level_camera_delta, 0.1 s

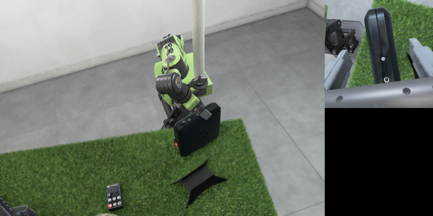R 45 780 654, 42 87 26, 53 0 -85, 94. Camera 1030, -9 76 64, 99 12 0

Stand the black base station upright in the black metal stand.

R500505500500500500488
